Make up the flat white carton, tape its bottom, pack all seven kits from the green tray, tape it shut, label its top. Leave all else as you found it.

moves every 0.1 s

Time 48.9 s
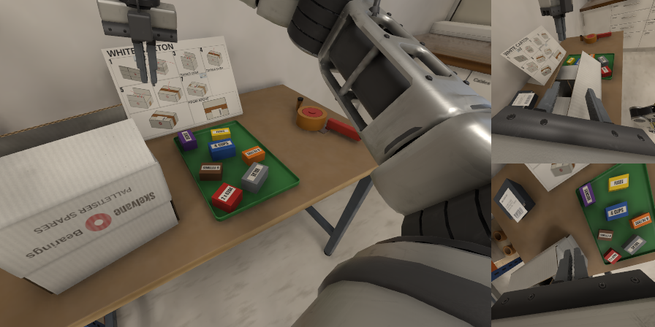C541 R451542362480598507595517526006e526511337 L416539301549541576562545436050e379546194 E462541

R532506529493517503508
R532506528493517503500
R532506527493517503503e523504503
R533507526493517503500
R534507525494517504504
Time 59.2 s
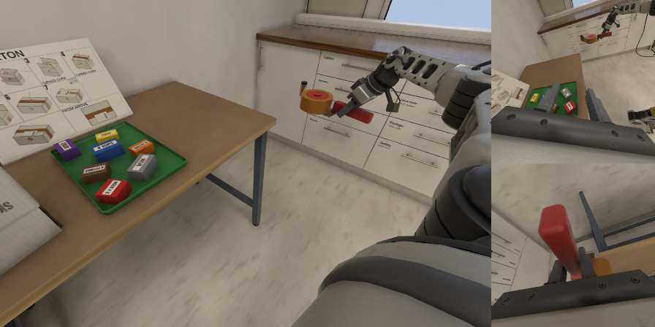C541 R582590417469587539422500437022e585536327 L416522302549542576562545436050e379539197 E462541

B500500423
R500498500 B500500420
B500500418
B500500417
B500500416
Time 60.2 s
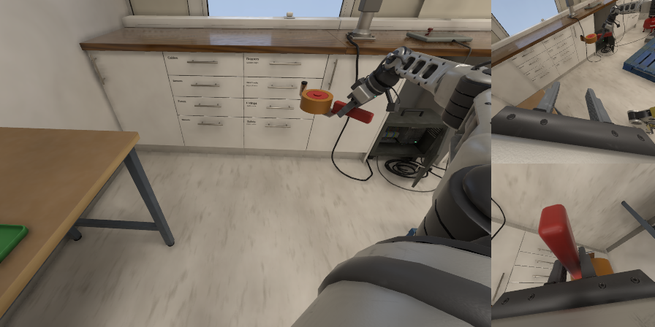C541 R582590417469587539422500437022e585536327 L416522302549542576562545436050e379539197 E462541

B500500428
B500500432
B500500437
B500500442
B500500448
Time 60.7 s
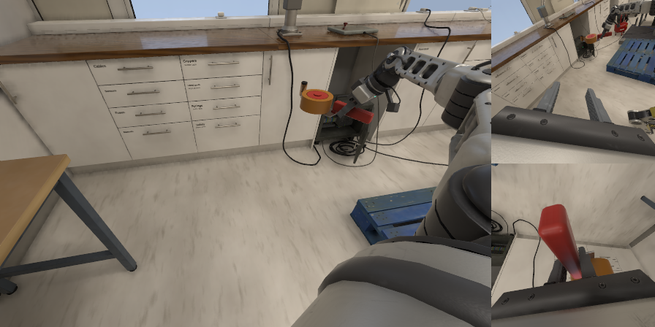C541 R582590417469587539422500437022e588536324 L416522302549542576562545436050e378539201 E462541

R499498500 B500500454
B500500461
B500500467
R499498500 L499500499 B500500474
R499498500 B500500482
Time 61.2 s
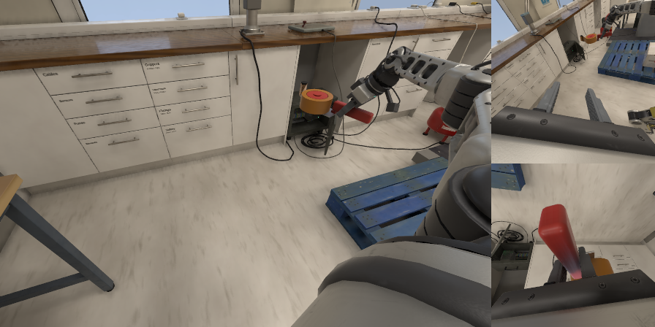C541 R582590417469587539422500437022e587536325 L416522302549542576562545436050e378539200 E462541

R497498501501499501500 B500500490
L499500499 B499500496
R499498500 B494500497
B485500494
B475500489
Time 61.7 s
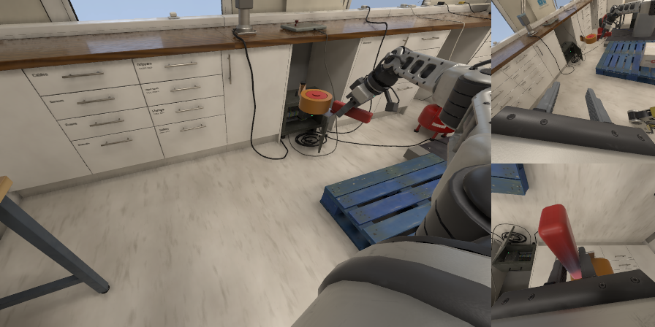C541 R581590417469587538423500436022e586536326 L416522302549542576562545436050e377539201 E462541

B466500484
B459501481
B451501478
R501497499 B445501475
B440501472
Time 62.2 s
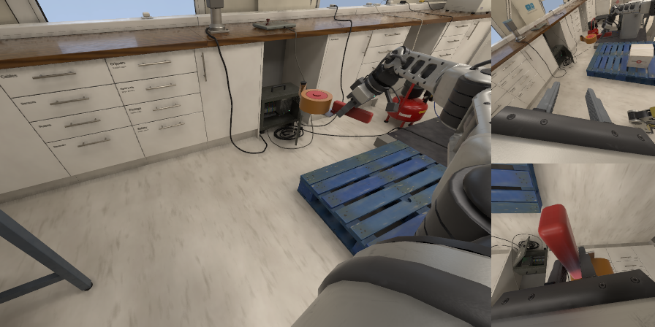C541 R582590417469587538423500436022e584536328 L416522302549542576562545436050e376539202 E462541

B436502471
B433502470
L500499499 B431502469
B431502468
B433502469
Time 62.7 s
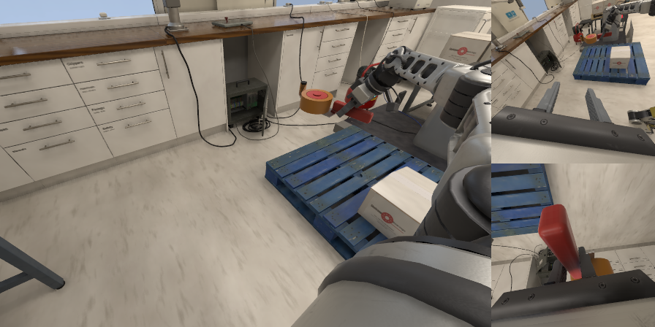C541 R582590417468587539423500436022e584536329 L416522302549542576562545436050e376539202 E462541

B435502470
B438502472
B443501474
B449501477
B456501480
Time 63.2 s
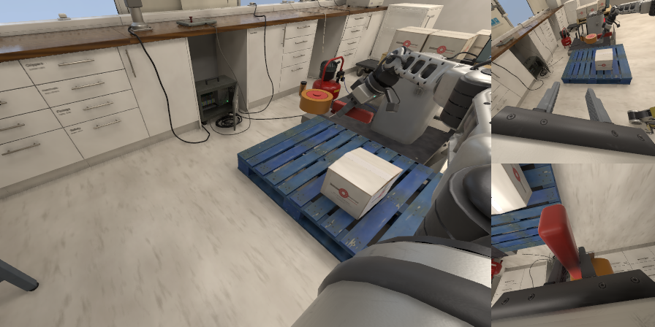C541 R582590417468587539423500436022e585536327 L416522302549542576562545436050e376539201 E462541

B464501484
R498498501 B473500488
L499501500 B482500491
R498499501 B491500495
hold
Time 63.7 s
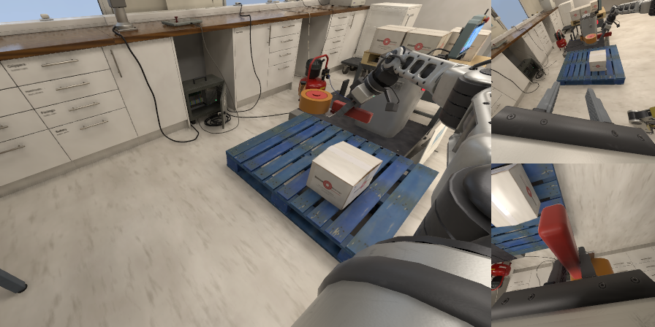C541 R581590417468587539423500436022e587536325 L416522302549542577562545436050e378539200 E462541

hold
L499500500
hold
hold
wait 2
B501500504
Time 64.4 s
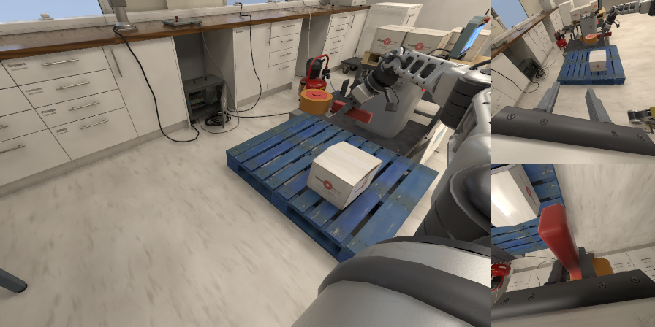C541 R581590417468587539423500436022e587536325 L416522302549542576562545436050e378539200 E462541

B502500509
B504500516
B505500522
R499499500 L499500499 B506500528
B507500533
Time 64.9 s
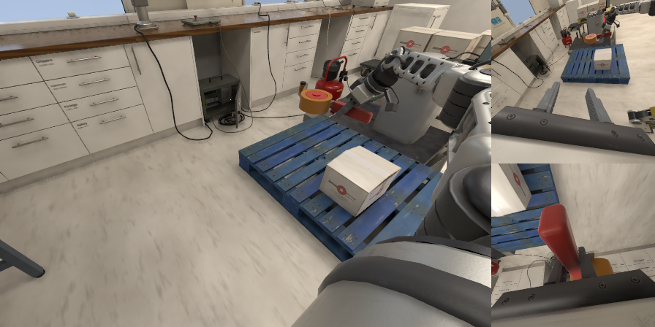C541 R581590417468587538423500436022e589536324 L416522301549542576562545436050e378539202 E462541

R499498500 B508500539
B509501545
R498498500 B511501550
L499500499 B512501555
R499498500 B513500560
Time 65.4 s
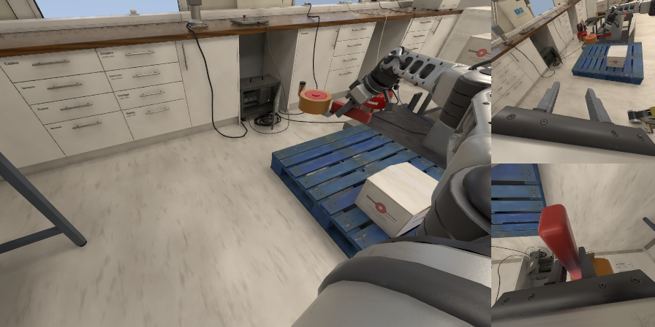C541 R581590417468587538423500436022e587536325 L416522301549542576562545436050e378539200 E462541

B513501564
B514501568
R499498500 B515501572
B516501575
B517501577
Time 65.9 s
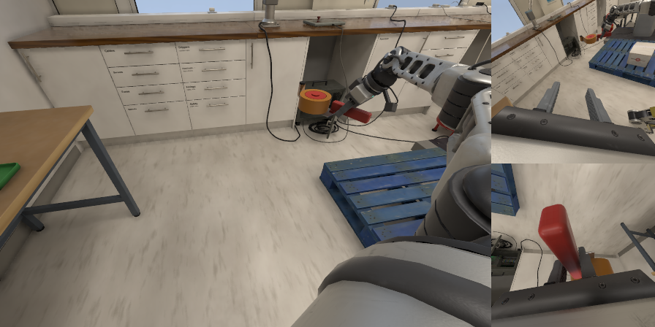C541 R581590417468587538423500436022e587536325 L415522301549542576562545436050e378539200 E462541

L499500499 B517501580
B517501582
R499497500 B518502583
B518502584
B518501585
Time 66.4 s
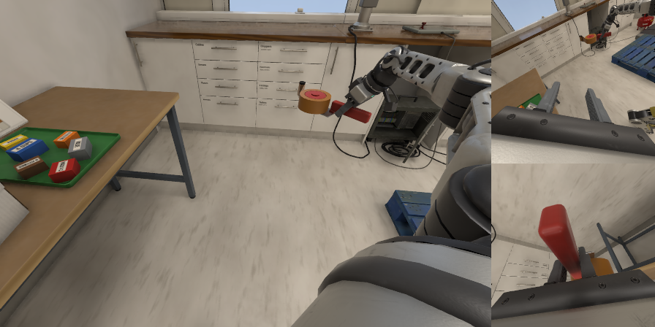C541 R580590417468587538423500436022e587536325 L415522301549542576562545436050e378539200 E462541

R500498500 B518501585
B518501585
B518502584
R500498499502499500500 B518502583
B517501581
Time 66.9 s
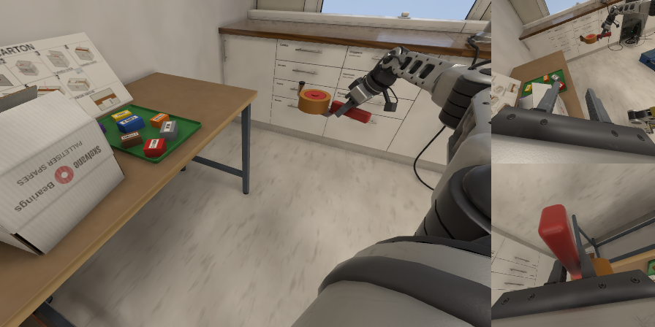C541 R580590417469587539423501436022e591536322 L415522301549542576562545436050e378539203 E462541

R500498500501500501500 B516501579
B516501576
B516501573
B515501570
R501498499 B514501566
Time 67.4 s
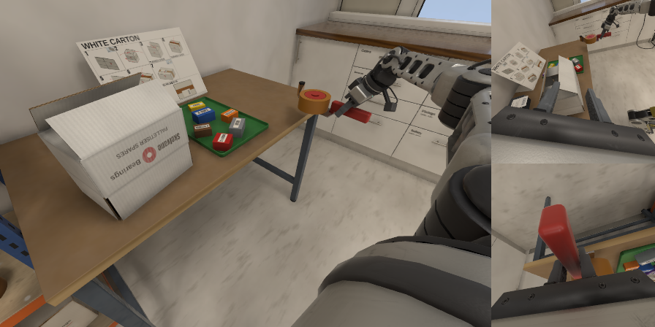C541 R580590417469587538423501436022e587536325 L415522301549542576562545436050e378539200 E462541

B513501562
B512500557
B511500552
R501498500 L501500500 B510500547
B509501542
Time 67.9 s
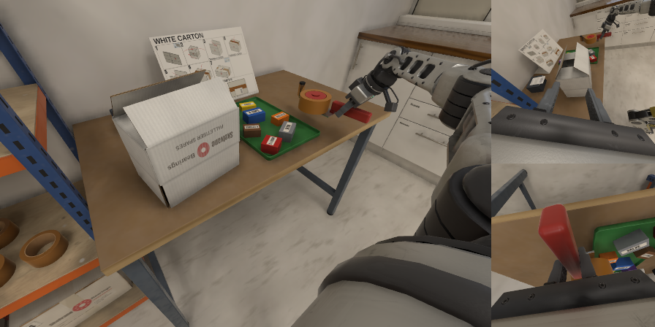C541 R581590417469587539423501436022e589536323 L415522301549542576562545436050e378539202 E462541

B508501537
R500498499 B507500531
R501498499 B505500525
B504500519
B502500512
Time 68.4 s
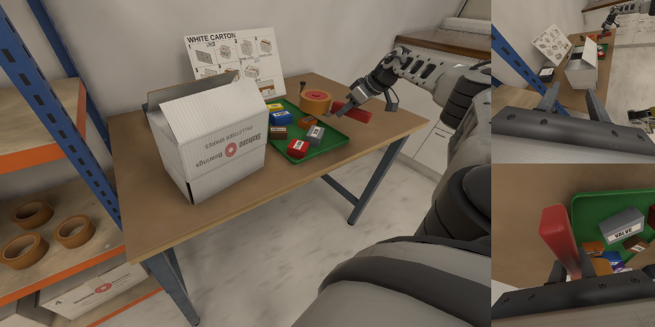C541 R581590417469587539423501436022e587536325 L416522301549542576562545436050e378539200 E462541

R501498500501501502500 L501500500 B501500506
hold
hold
L499500500
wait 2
R500498500502499500500 L501500500
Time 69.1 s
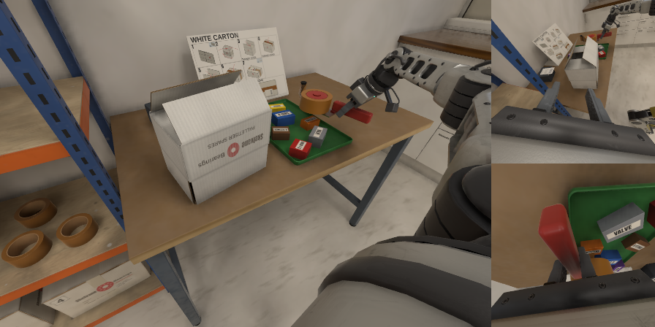C541 R582590417468587539423500437022e587536325 L416522301549542576562545436050e378539200 E462541

R500494500505494497500 L504501505500500499500
R500489501507489494500 L509503510500500497500
R500486502509486493500 L510504513499499497500
R499485503509486492500 L511504513499499497503
R498484503509486492500 L511503512499499497500
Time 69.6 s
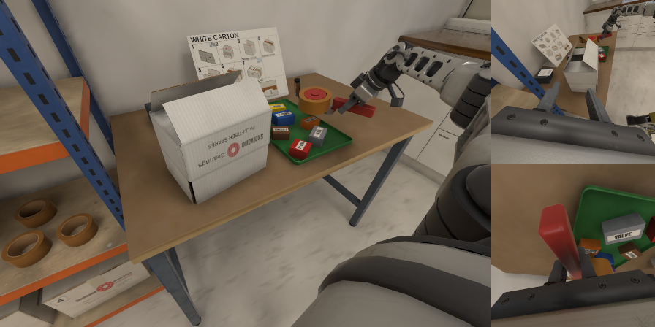C541 R582586418471586543438517424022e590535323 L420524307550540576564541436053e378540205 E462541

R497483503509486492500 L510504512499500496500
R497482503509486492500 L510503513500500497500
R495481504508486492500 L511504513500499497505
R494480504508486492500 L511503512500499497500
R493480503508486492500 L511504512499500497500
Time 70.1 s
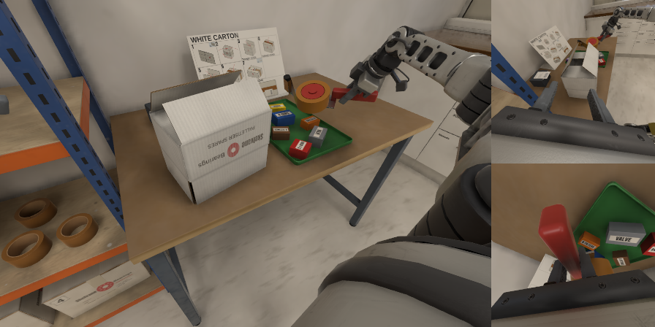C541 R580578420474584547463536415022e591534322 L425526313552538576567537436058e379541212 E462541

R493480502508486492500 L511503513499500497500
R492479503508485493500 L510503513499499497505
R491479503508485493500 L510504512499499497500
R489478502508486492500 L510504512500500496500
R488479501508486492500 L511503512500500496500
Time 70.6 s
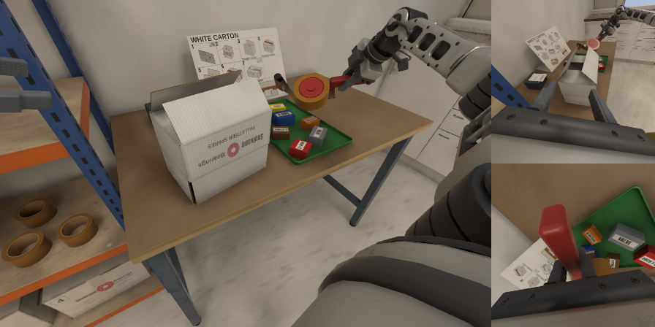C541 R575566421475582552498553416022e591533322 L432528321554536576570531435063e381542219 E462541

R488478501508485493500 L511504512499499497505
R488479501507485493500 L511503513499499497500
R486479500507486493500 L511503513499500497500
R485479499508486493500 L510504513500500497500
R485479499508485493500 L510504512500500497505e504500510
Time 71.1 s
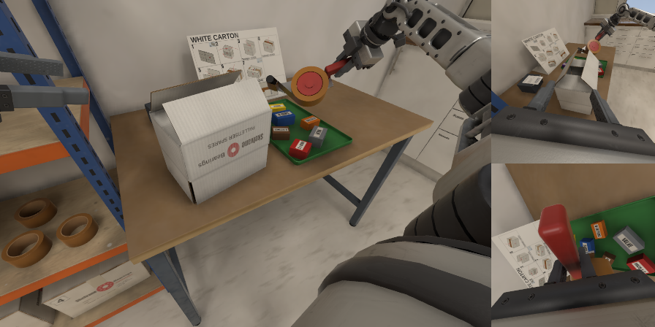C541 R568555422473578556530562428022e591532322 L438530328556534576572526435068e384543226 E462541

R484479498508485494500 L511504512499500497500
R483479498508485494500 L510503512499499497500
R484480497508486493500 L511504512499499497500
R483480497509486493500 L511503512499500497505
R482480497509485494500 L510503513499500497500
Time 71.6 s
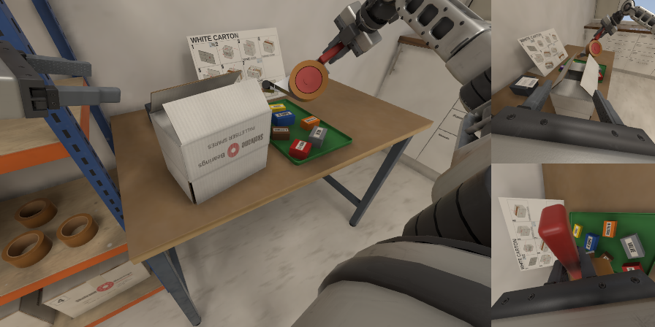C541 R559545421469574560558565450022e590531322 L444532335557532575573521435078e387544233 E462541

R482480496509485494500 L510503513499499497500
R481481495509486494500 L511504512500499497500
R480481495509486493500 L511503512500500496504
R480481495509485493500 L510504513499500496500
R480481495509486494500 L510504513499500497500
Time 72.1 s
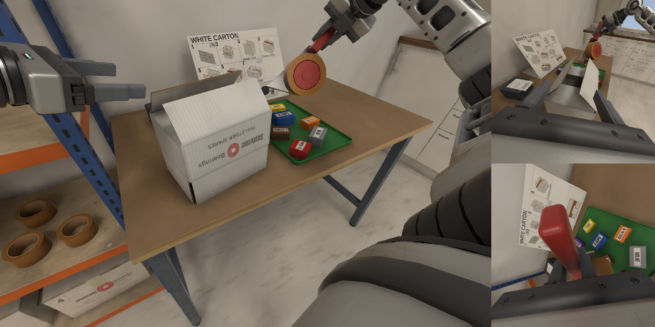C541 R549535419462568562577561481022e589530323 L450534342559530575575515435082e391545240 E462541

R481482494510486494500 L511503512499500497500
R481482494510486494500 L511503512499500497500
R480483494510486494500 L511503513499499497500
R480483493510486494500 L510504513499499497500
R480483493510486493500 L510503512499500497500
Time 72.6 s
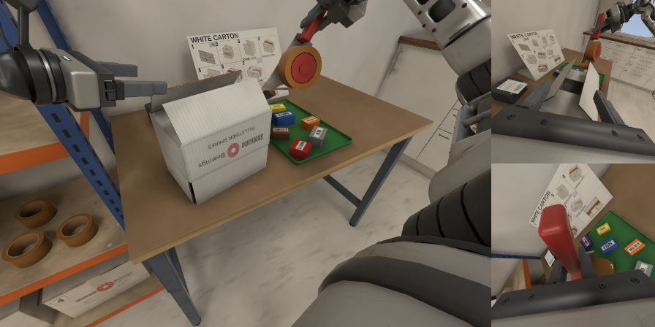C541 R538526416453561564585551513022e588529324 L456536349560528575576509436082e396547246 E462541

R480483493510487493500 L511503512500500497500
R480483493511487494500 L511503512500500497500
R481484492512487494500 L510504512499500497500e509499510
R481484492512487494500e498495501 L511503513499500497500
R480484493512488494500 L511503513499500497500
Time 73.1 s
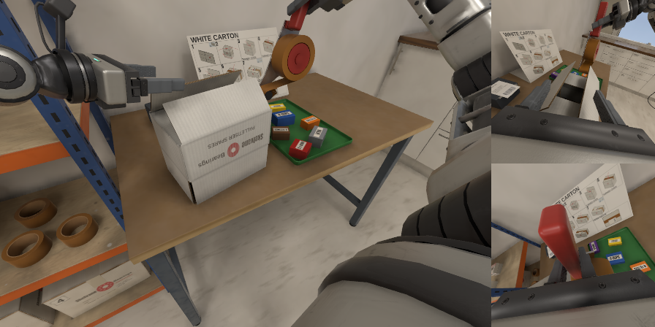C541 R527518412445554564584533544022e587528325 L462538356562526574576504435082e402547252 E462541

R482485493512488494500 L510504512499500497500
R484487493511489494500 L509503510499499497500
R489491495507493496500 L506502507
R495495498
R499498499501499500500
